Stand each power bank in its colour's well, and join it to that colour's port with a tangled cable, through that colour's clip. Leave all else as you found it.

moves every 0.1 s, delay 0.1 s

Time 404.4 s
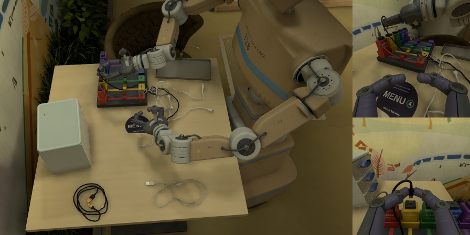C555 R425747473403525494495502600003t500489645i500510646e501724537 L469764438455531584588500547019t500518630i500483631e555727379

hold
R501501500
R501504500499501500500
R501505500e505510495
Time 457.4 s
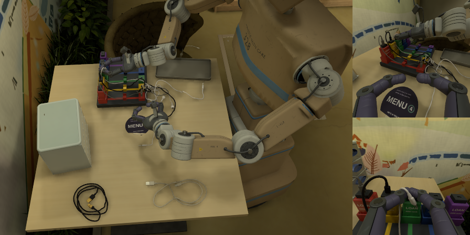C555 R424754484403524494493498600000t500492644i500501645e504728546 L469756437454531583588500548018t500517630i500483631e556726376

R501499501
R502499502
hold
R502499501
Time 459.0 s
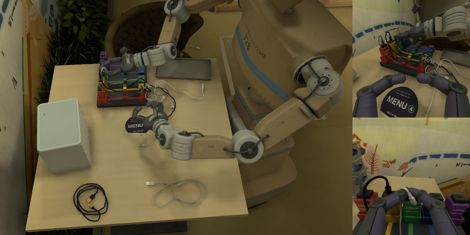C555 R424754484403524494493498600000t500492644i500501645e504728546 L469756438454531583588500548018t500517630i500483631e556726376

R500498500
R500498502
R500499502
R501500500
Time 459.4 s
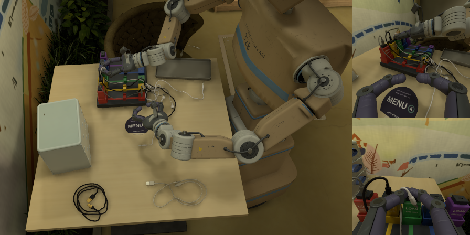C555 R424754484403524494493498600000t500492644i500501645e504728546 L469756438454531583588500548018t500517630i500483631e556726376

hold
R502501499
hold
R501501500
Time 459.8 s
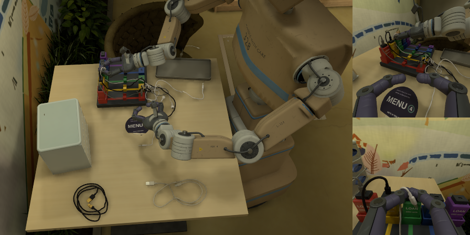C555 R424754484403524494493498600000t500492644i500501645e504728546 L469756438454531583588500548018t500517630i500483631e556726376

R501500501
R500499502
hold
R501499501
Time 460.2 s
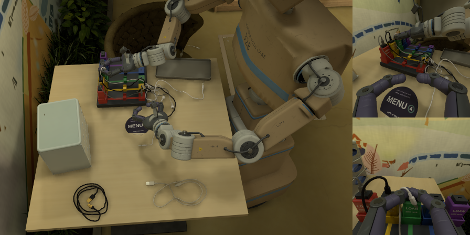C555 R424754484403524494493498600000t500492644i500501645e504728546 L469756438454531583588500548018t500517630i500483631e556726376

R503498502
hold
hold
R502497501
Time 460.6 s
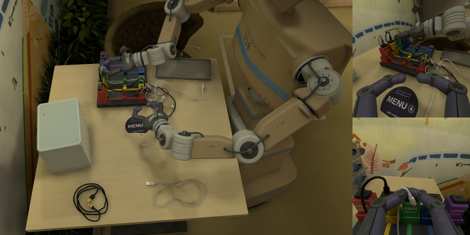C555 R424754484403524494493498600000t500492644i500501645e504728546 L469756438454531583588500548018t500517630i500483631e556726376

R502498501
R502500501
R502501500
R502502500t500530480i500459463
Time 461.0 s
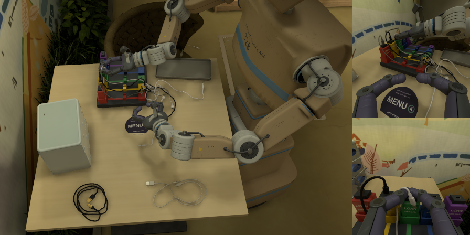C555 R424754485403524494493498600000t500492644i500501645e504728547 L469756438454531583588500548018t500517630i500483631e556726376

Rt500528482i500461467
R502501499t500531479i500457461
Rt500534475i500455455
R503500499
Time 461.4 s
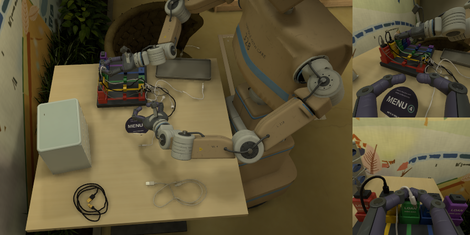C555 R424754485403524494493498600000t500492644i500501645e504728546 L469756438454531583588500548018t500517630i500483631e556726376

R504500499
R504499498
R504498498
hold
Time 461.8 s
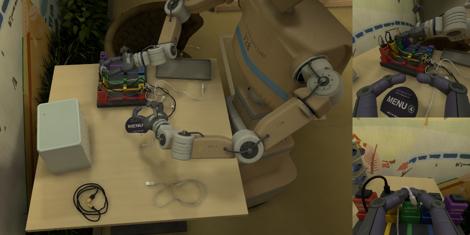C555 R424754484403524494493498600000t500492644i500501645e504728546 L469756438454531583588500548018t500517630i500483631e556726376

R502498499
R501498498
R501499499
R501500500
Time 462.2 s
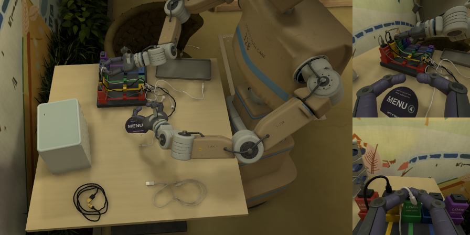C555 R425754483403524494493498600000t500492644i500501645e504728546 L469756438454531583588500548018t500517630i500483631e556726376

hold
R502501500
R501501501
R501501501
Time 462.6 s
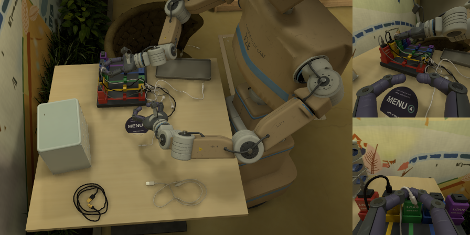C555 R425754483403524494493498600000t500492644i500501645e504728545 L469756438454531583588500548018t500517630i500483631e556726376

hold
R501500500
R500499500
R499499500
R499498500
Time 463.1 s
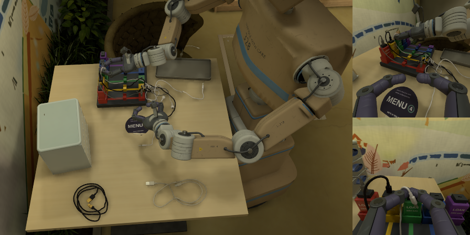C555 R424754483403524494493498600000t500492644i500501645e504728545 L469756438454531583588500548018t500517630i500483631e556726376

hold
R501499501
R501498502
hold
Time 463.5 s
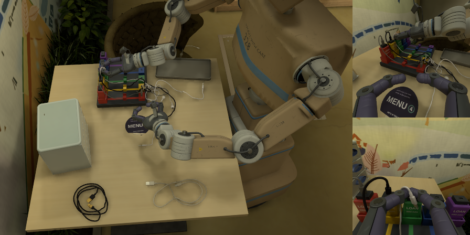C555 R424754483403524494493498600000t500492644i500501645e504728545 L469756438454531583588500548018t500517630i500483631e556726376

R501500500
R501501500
hold
R502501500
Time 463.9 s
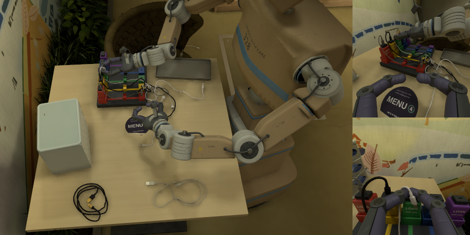C555 R424754484403524494493498600000t500492644i500501645e504729546 L469756438454531583588500548018t500517630i500483631e556726376

hold
R501500500
R501499501
R501500501
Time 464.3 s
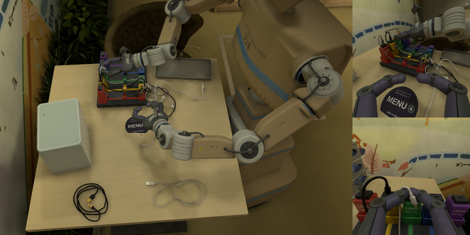C555 R424754484403524494493498600000t500492644i500501645e504729546 L469756438454531583588500548018t500517630i500483631e556726376

R501501501
hold
R502502501
hold
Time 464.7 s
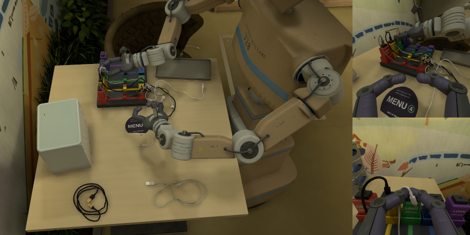C555 R424754484403524494493498600000t500492644i500501645e504729546 L469756438454531583588500548018t500517630i500483631e556726376

R501501502
R501500502
hold
R502501501
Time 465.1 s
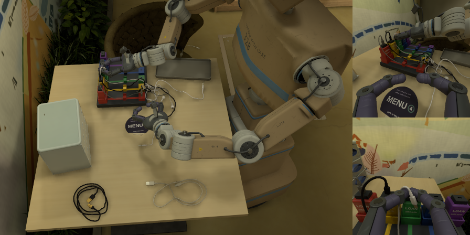C555 R424754484403524494493498600000t500492644i500501645e504729546 L469756437454531583588500548018t500517630i500483631e556726376

R502502501
hold
R501502502
R502501503
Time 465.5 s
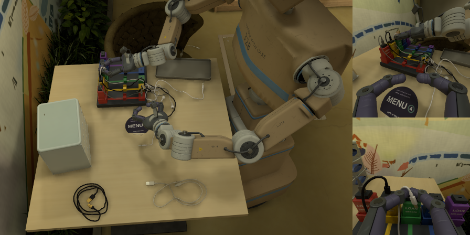C555 R424754484403524494493498600000t500492644i500501645e504729546 L469756437454531583588500548018t500517630i500483631e556726376

R503501502
R502501501
hold
hold
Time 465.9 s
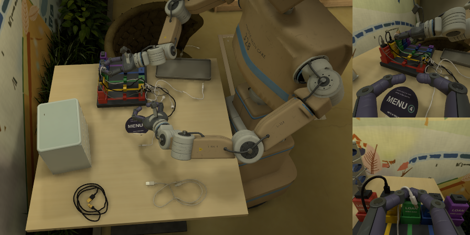C555 R424754484403524494493498600000t500492644i500501645e504729546 L469756437454531583588500548018t500517630i500483631e556726376

R502502501
R502501501
R503500500
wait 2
R502501501
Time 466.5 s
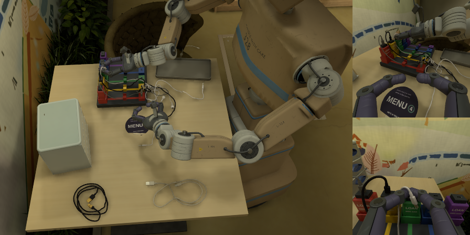C555 R424754484403524494493498600000t500492644i500501645e504729546 L469756438454531583588500548018t500517630i500483631e556726376

R502502501
hold
R503501499
R502500499
hold
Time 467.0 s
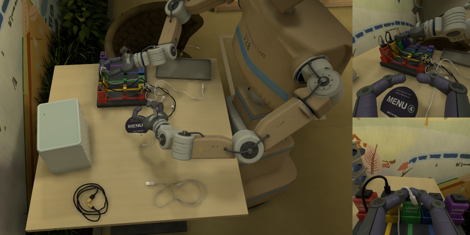C555 R424754484403524494493498600000t500492644i500501645e504729546 L469756437454531583588500548018t500517630i500483631e556726376

R502500501
R502499500
hold
R502498499
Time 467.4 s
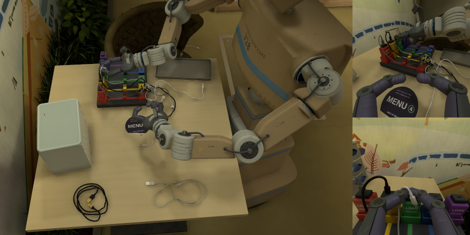C555 R424754484403524494493498600000t500492644i500501645e504729546 L469756438454531583588500548018t500517630i500483631e556726376

hold
R502500500
hold
R502501500
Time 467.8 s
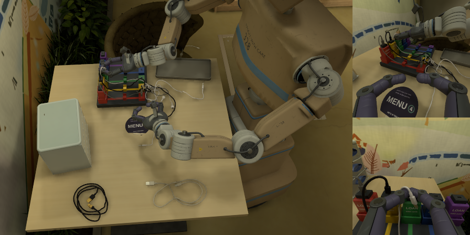C555 R424754484403524494493498600000t500492644i500501645e504729546 L469756438454531583588500548018t500517630i500483631e556726376

hold
hold
R501501501
R501499500
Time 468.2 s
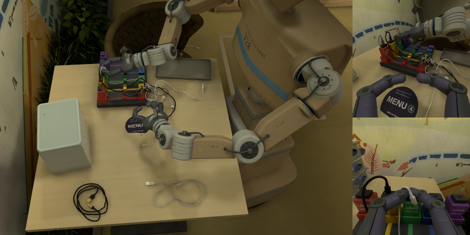C555 R424754484403524494493498600000t500492644i500501645e504729546 L469756438454531583588500548018t500517630i500483631e556726376

R502499500
R502499501
R501498501
R501499500
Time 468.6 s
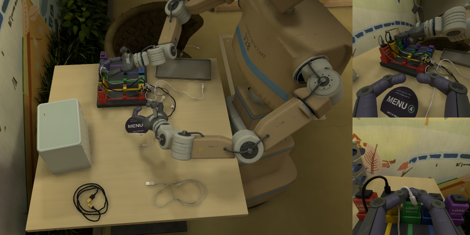C555 R424754484403524494493498600000t500492644i500501645e504729546 L469756438454531583588500548018t500517630i500483631e556726376

R502500500
R502501501
hold
R501501500
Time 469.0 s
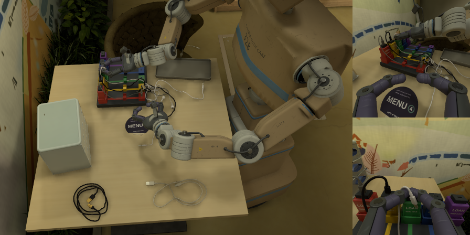C555 R424754484403524494493498600000t500492644i500501645e504729546 L469756438454531583588500548018t500517630i500483631e556726376

R501500500
R502499501
hold
R501499501
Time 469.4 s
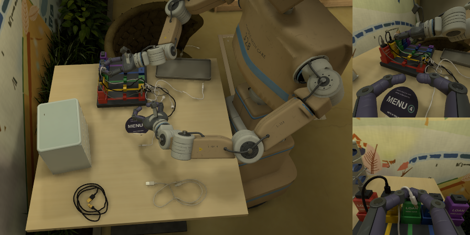C555 R424754484403524494493498600000t500492644i500501645e504729546 L469756438454531583588500548018t500517630i500483631e556726376

R502498501
hold
R501498501
R501497500
